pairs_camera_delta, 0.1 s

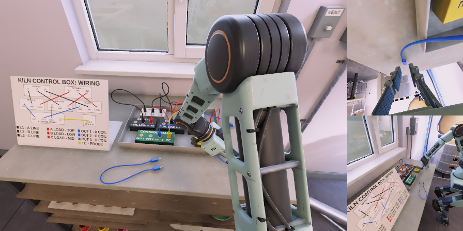R 250 170 650, 74 58 34, 14 -62 77, 26. Base. Camera 589, 0 -77 -63

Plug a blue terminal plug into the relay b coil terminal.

position x=+6 y=+11 z=+7 rotation rx=+0.1 ry=+0.0 rz=-0.1 | base forward=+0 left=+0 turn_left=+0.0
